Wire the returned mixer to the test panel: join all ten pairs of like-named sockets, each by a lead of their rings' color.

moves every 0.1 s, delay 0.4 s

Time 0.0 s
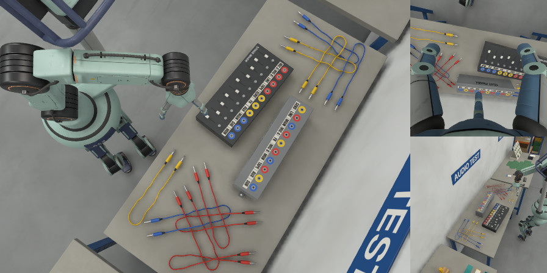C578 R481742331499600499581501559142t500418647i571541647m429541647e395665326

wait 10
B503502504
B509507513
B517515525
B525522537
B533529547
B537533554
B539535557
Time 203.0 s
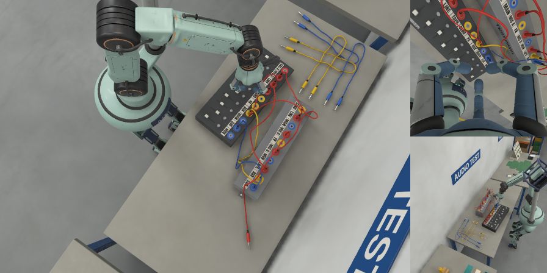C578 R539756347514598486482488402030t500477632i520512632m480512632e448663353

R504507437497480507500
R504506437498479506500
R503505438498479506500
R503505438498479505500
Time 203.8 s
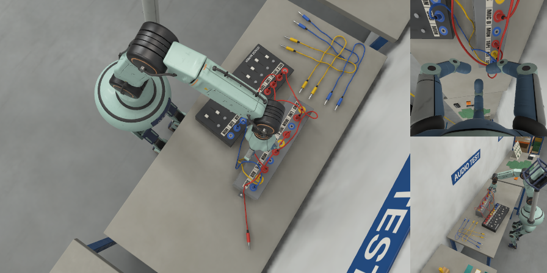C578 R543761293500599483543485411030t500477632i520512632m480512632e468671342

R504514440497476504500
R503518441498477504500
R502524442498477504500
R502530444498477504500
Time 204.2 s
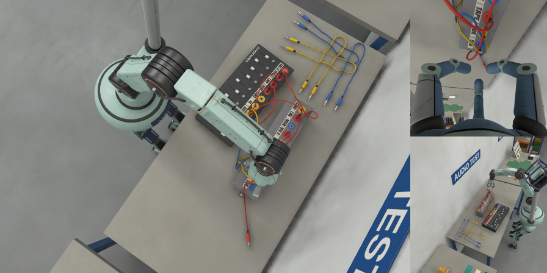C578 R545763266500598482572487431030t500477632i520512632m480512632e476678330

R501536448498478504500
R499541452498479504500
R497545458498481504500
R496549463499482504500
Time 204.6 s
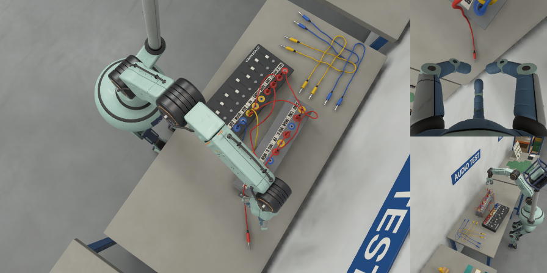C578 R546772241501598480591491461030t500477632i520512632m480512632e484691315

R496550471499486503500
R497547479499489502500
R497537489499493501500
R498527495
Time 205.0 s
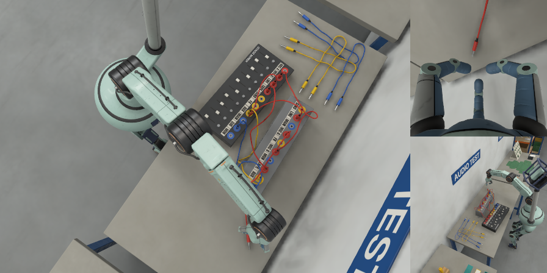C578 R546789221501598480599497490030t500477632i520512632m480512632e489710300

R500514499499499500500
hold
hold
hold
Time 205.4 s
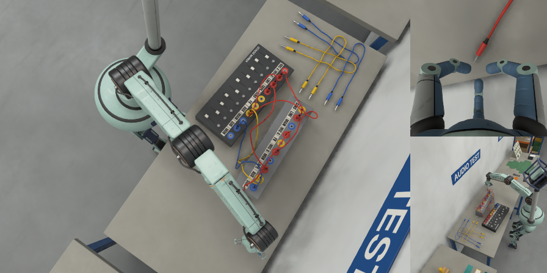C578 R544807213501598480600500504030t500477632i520512632m480512632e491725292

R500506504500499500500
R500512508500498500500
R500518509500497500500
R500521507
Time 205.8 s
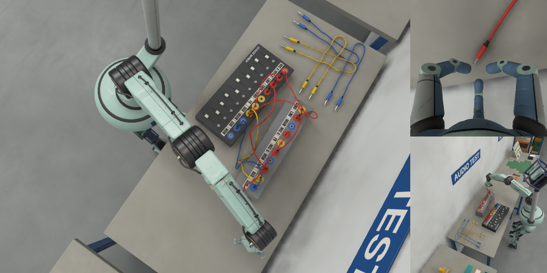C578 R544810213501598479600500505030t500477632i520512632m480512632e491727292

R500522504500499500500
R500519501
R500516501
R500511501
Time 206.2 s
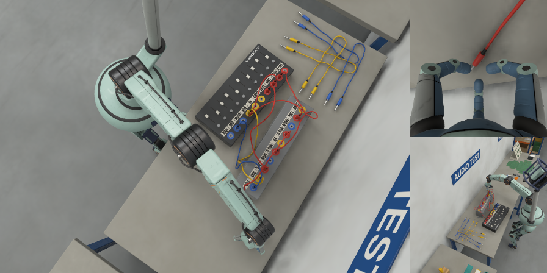C578 R544816216501598479600500508030t500477632i520512632m480512632e491725293

R500505500
R500502500
Ri501500501
hold
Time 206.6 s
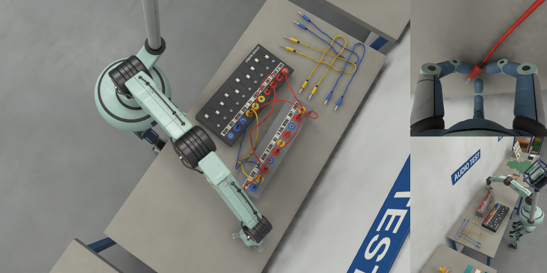C578 R544823217502598479600500509030t500477632i520512632m480512632e492728292

Rt500505500i497498501m504497500
R500502499
R500503499i497498501m504497500
R500504500t500503500i497498501m504498500
R499504500t500503500i497498501m504498500
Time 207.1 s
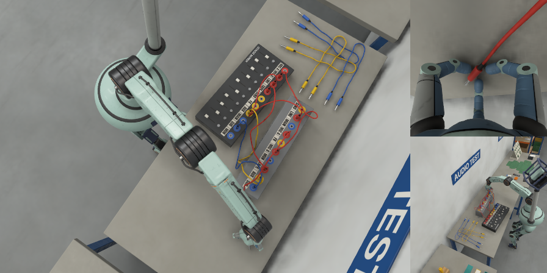C578 R544824217502598479600500509030t500477632i519511631m480512632e492729292

Rt500498500m504498500
R499504499t500501499i499499500m503498498
R500504499t500508495i492495495m510494492
Rt500515491i486491489m515490486
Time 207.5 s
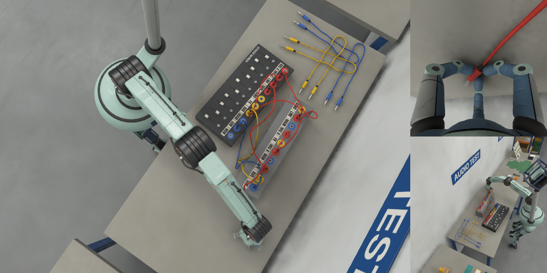C578 R544824217502598479600500509018t500482632i514508631m485508633e493729292

Rt500515490i485490488m516490486
Rt500516491i487488489m513489489
Rm509488490
Ri489487490
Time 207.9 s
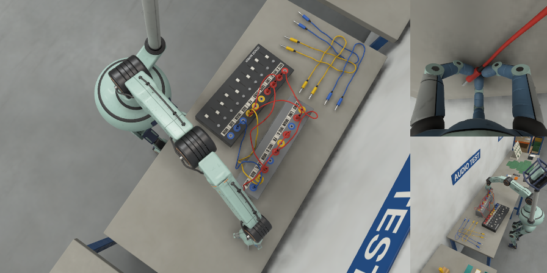C578 R544825217502598479600500509012t500483631i511508629m491507630e493730292

Rt500515490m509487489
hold
R500500500i489486489m508487489
R502486500499499501500
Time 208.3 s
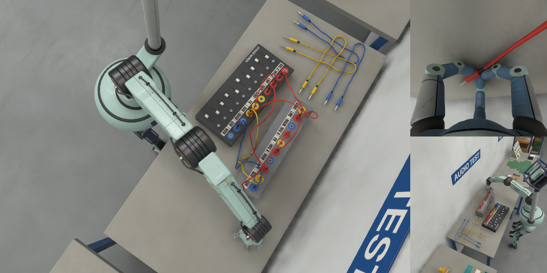C578 R544825217502598479600500509009t500484631i508508629m495507630e493730292

R505468502499497501500t500514491i492487490m506488491
R509450508498494501500t500511494i496488494m502490495
R513442514497491502500
R515440520497488504500t500513492
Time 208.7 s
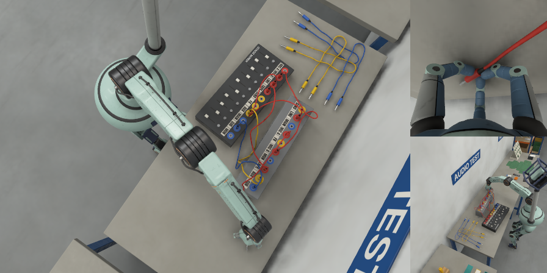C578 R544824217502598479600500509008t500484631i507508629m495507630e492730292

R514442524497486505500m502490495
R514442528496484505500t500514490i495488492m503489494
R513445532496483506500t500516489i493486490m505488492
R512446537496482507500t500517488i491485489m506487491
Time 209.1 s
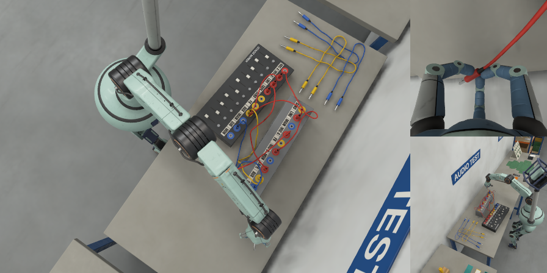C578 R549802221502597476598503520009t500483632i508508630m494507631e492718297

R511451540496481508500i490485488m507487490
R510454543496479509500t500516489
R509458547496478511500
R509464552496475513500
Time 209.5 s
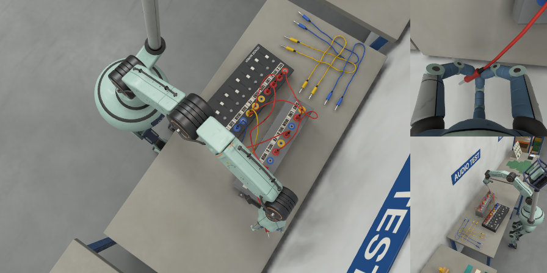C578 R555777234501595470589513543008t500484632i508508630m494506631e491703308

R509470556496473515500i491484488m506487491
R509479557496472517500
R510488556497472518500
R510495553497473519500t500515490i494485489m503488493
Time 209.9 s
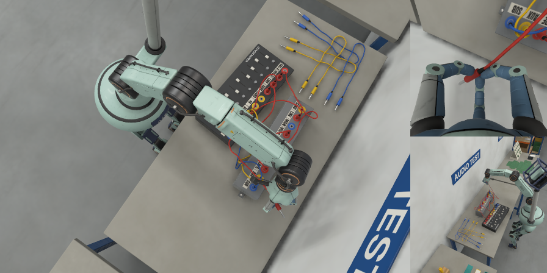C578 R559757253498593463568528568008t500484631i508508630m494506631e488690322

R510498552497473519500t500513491i496485491m501489495
R511501552496473520500t500512492i497487493m499489496
R512504551496473520500
R512505551495474520500t500514491
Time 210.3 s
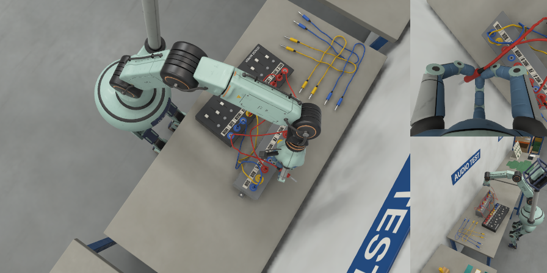C578 R562749278492589455525545586008t500484632i508508630m494506631e487682336

R512504551494474520500
R513504552494474520500
R514505553493474520500
R515505554492475520500
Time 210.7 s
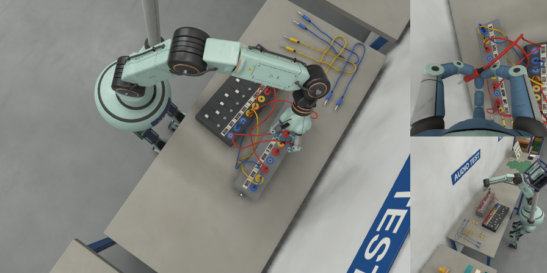C578 R567750301487582445474551582009t500483632i508507630m493505631e490682346

R515507556490475520500
R515510557489475520500
R516514558489476521500
R516519559488478521500
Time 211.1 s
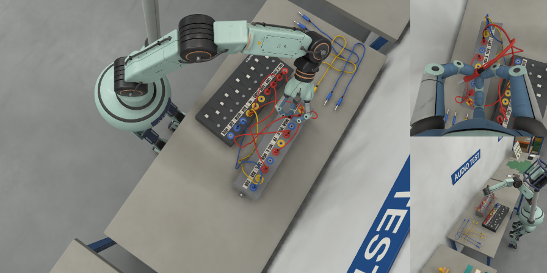C578 R572751323488571431431544557009t500483632i508507630m493505631e495685357

R515524560486479520500
R512529558486480519500t500515490i496487492m501490495
R510533554486483518500t500517489i494486491m503489494
R507539552486485516500t500514491i497488493m500490496
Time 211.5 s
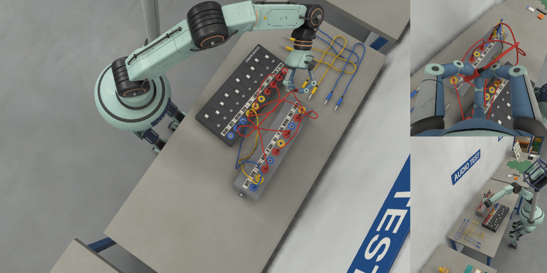C578 R579755348496556417405524520009t500483632i508507630m493505631e502693372

R505544547488487514500
R501547537490490512500
R499547527492492509500
R499538515495495504500
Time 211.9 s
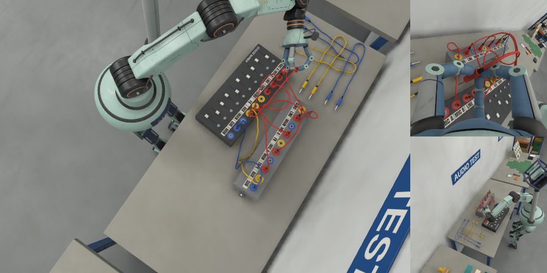C578 R584768373508537407401497490009t500483632i508507630m493505631e509709390

R499528506498498502500
R499515502t500515490
hold
hold
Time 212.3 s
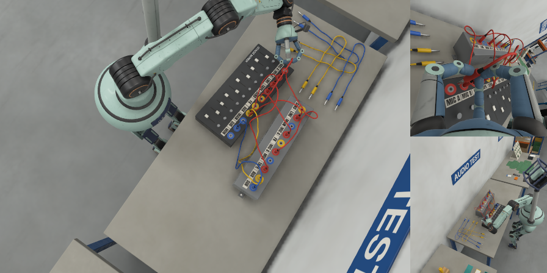C578 R585788388517525405405479478009t500483632i508507630m493505631e512728404

hold
hold
hold
hold
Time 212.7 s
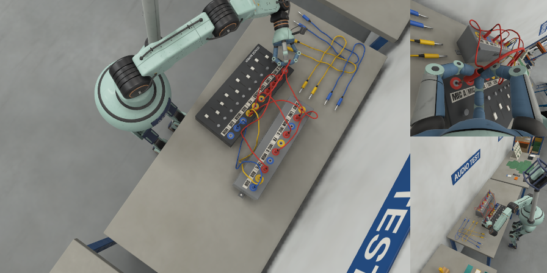C578 R584793389517524404405478477009t500483631i508507630m493505631e512734406

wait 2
R500501499
R501502498499500501500
R502504498498500503500
R502505498498500503500
R501505498
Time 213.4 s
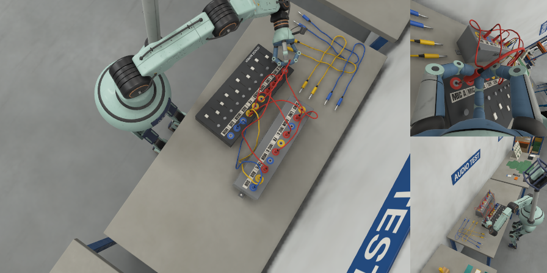C578 R584793389517524404405478477009t500483631i508507630m493506631e512734406

R500505499
R500505500
R500506500
R500506500
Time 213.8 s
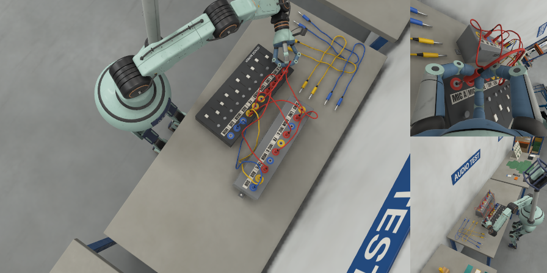C578 R585795388516523404406475478009t500483631i508507630m493506631e513737405

R500505500i496487492m501490496
Rt500516489i494486490m503489494
Rt500517488i492485489m505488493
Rt500514491i495487492m501490496
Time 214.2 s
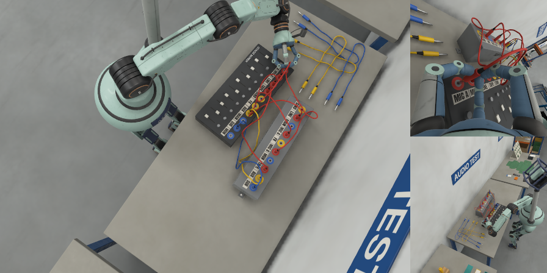C578 R585797388516522404406474478009t500483631i508507630m492505631e513739406

Rt500513492i497488493m500491497
R500500500503500501500t500519487i493486490m504488494
R500501500513500503500t500520486i492485489m504488493
R501502500521500504500i492485488
R500503500525500504500t500520485i491484487m506487491
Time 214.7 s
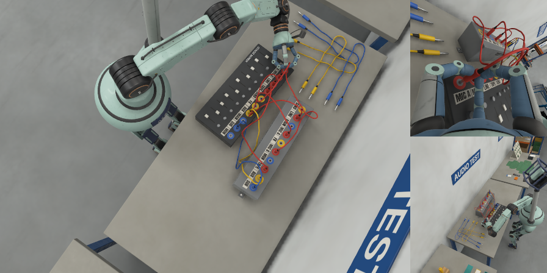C578 R585798388516522404406474478009t500483631i508507630m493505631e514740406

R500507501524500504500t500519485i493485489m504487492
R501513501521500503500t500520484i491484488m507486490
R502517500517500502500i490483487m509485488
R501519500t500523484i481487483m522486476
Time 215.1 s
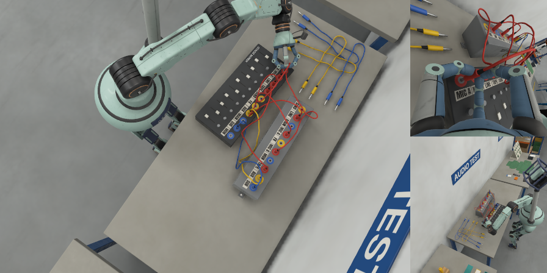C578 R585799388515539409407475474008t500483632i507507629m493506631e513732403

R501520499
Rm521486477
hold
hold
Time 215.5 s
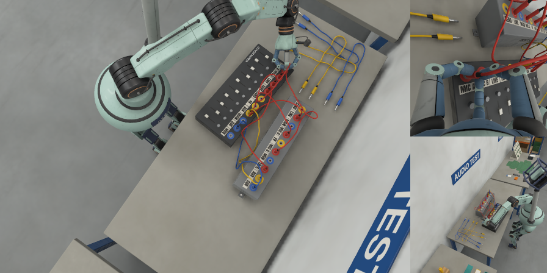C578 R586803388513565425408481467008t500483632i507506627m493506631e512720396

R499507500t500520485i482486484m519486479
R498502501t500512492i491492493m510491489
R498501501t500499498i505500502m495500499
R499499502t500493500i513504505m487505502
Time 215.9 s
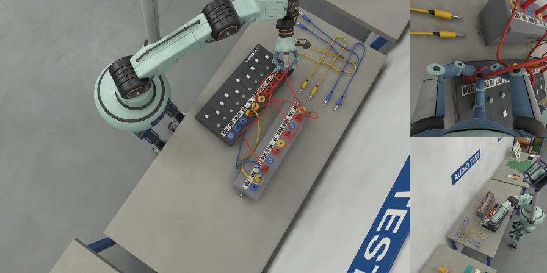C578 R586805388513567427407482467008t500485632i507508627m494507630e513721396

R499489509t500493501i515505506m485505503
R499477516t500494501i513505505m488504503
R498465523t500498500i504502501m495502501
R497457528m499500500
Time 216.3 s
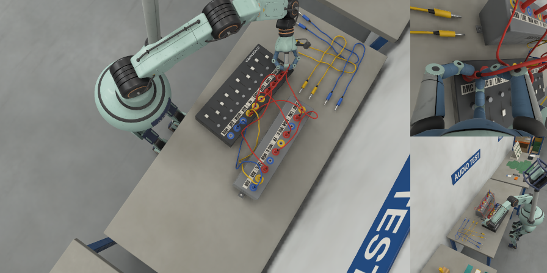C578 R586805388513567427408481467011t500482632i508508627m492508630e512720396

R494453529500500500500t500501500m501500500
R491451527i499499500
R488452523
R486452520500500501500
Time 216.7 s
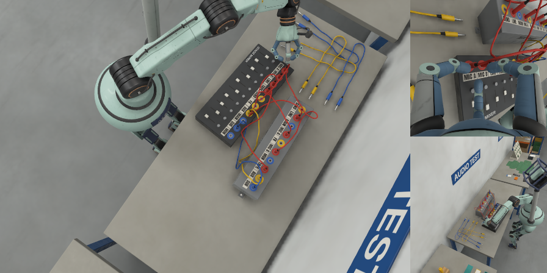C578 R585793396513567427408481466033t500476632i521512633m479512633e510718398

R486458517
R488469514
R493491508
R497509504
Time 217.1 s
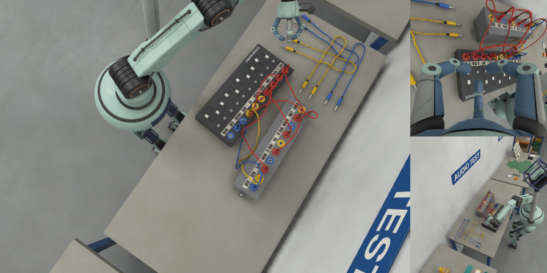C578 R580772407513567427408481466031t500477633i520512633m480512633e505712402

R499511501
hold
hold
hold
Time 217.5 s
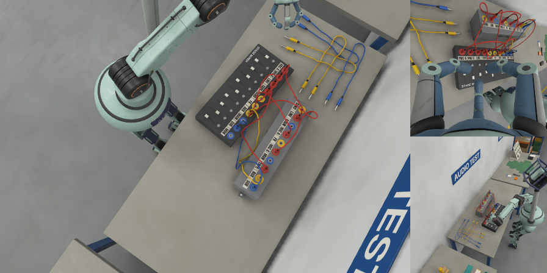C578 R576763412512567427408480466031t500477633i520511633m480512633e501708404

hold
R500500499
R499500497 B500502500
R498500496 B500504500
R498500497 B500505500
R497500496 B500506500
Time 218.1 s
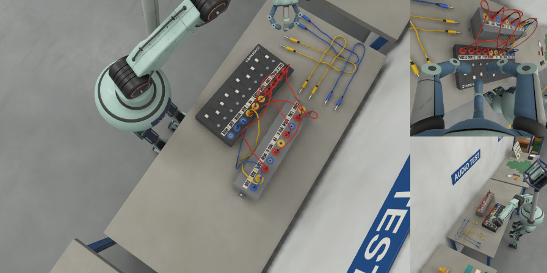C578 R576764412512567427408480466031t500477633i520511633m480512633e501709405

R496500494 B500507500
R495501493 B500509500
R495500493 B500510500
R495500492 B500511500
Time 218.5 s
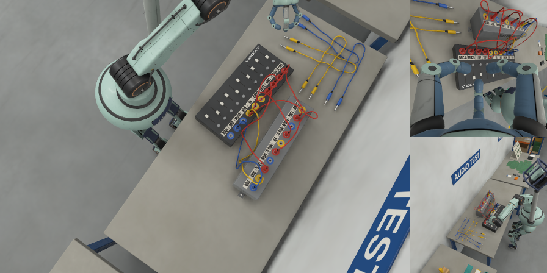C578 R576764412512567427408480466031t500477633i520511633m480512633e501707405

R494500491 B500511500
R493499489 B500512500
R493500489 B500513500
R493500489 B500514500
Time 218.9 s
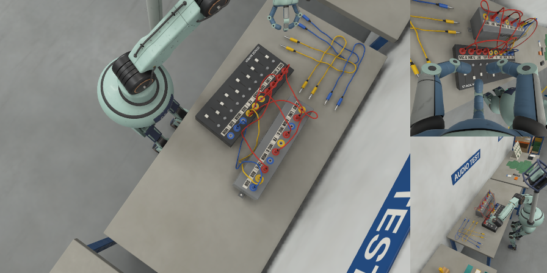C578 R576765412512567427408480466031t500477633i520511633m480512633e502703405

R492500489 B500515500
R492500488 B500515500
R492500487 B500515499
R491500486 B500516499
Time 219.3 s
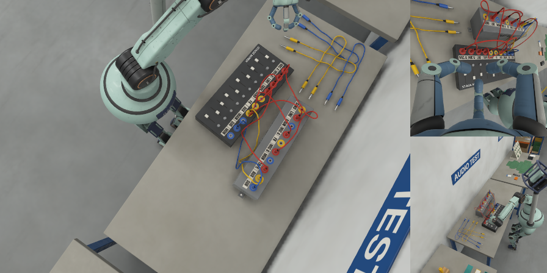C578 R576765412512567427408480466031t500477633i520511633m480512633e502698406

R491500487 B500517500
R491500488 B501517500
R491500487 B501517500
R491500485 B500517500
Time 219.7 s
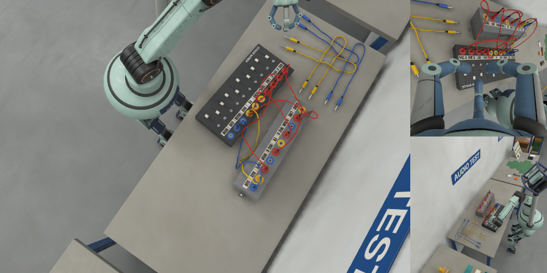C578 R576764412512567427408480466031t500477633i520511633m480512633e503693408

R491500486 B500516500
R491499487 B500516500
R491500487 B500516500
R492500487 B500516500
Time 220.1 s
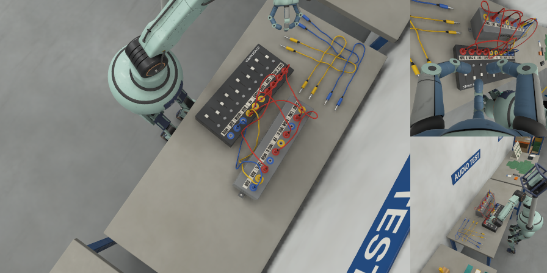C578 R576764412512567427408480466031t500477633i520511633m480512633e505688410

R492500488 B500516500
R492500488 B500515500
R492500488 B500515500
R493500489 B500514500
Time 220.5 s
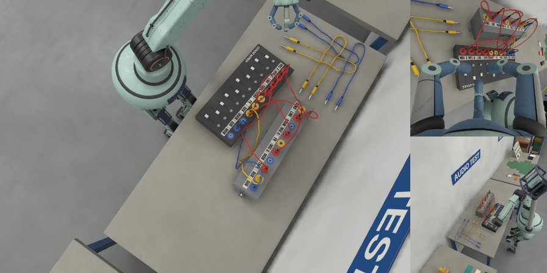C578 R576765412512567427408480466031t500477633i520511633m480512633e505684412

R493500489 B500513500
R493499490 B500512500
R493500491 B500511499
R494500491 B500511499
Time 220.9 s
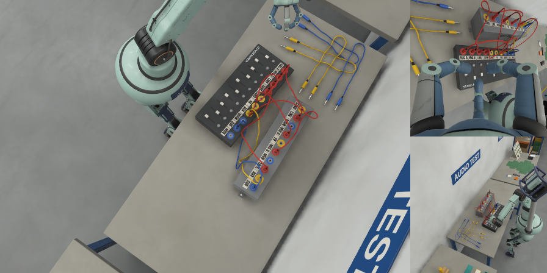C578 R576764413512567427408480466031t500477633i520511633m480512633e506681414

R495500492 B500510500
R496500494 B500508500
R496500494 B500507500
R497500495 B500506500
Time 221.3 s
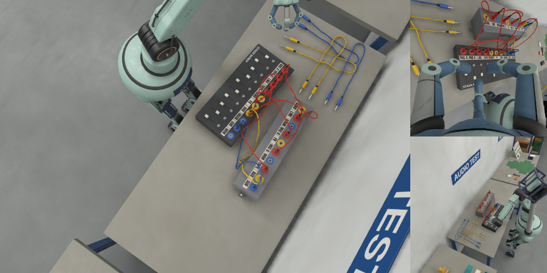C578 R576765412512567427408480466031t500477633i520511633m480512633e507679416

R498500496 B500505500
R498500497 B500504500
hold
R499500499
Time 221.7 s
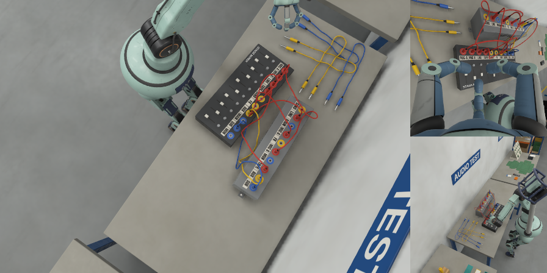C578 R576764413512567427408480466031t500477633i520511633m480512633e507677417

hold
hold
hold
R502484500500502499500
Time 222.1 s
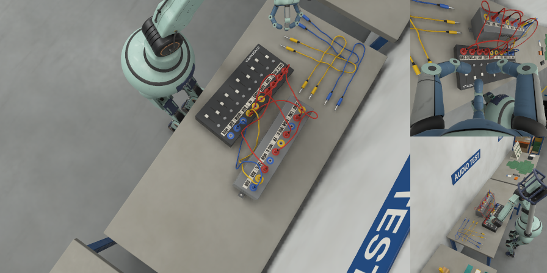C578 R577765413512567427408480466031t500477633i520511633m480512633e508677417

R505468500501505496500
R509463499505512490500
R512466498508520484500
R514477498508525482500
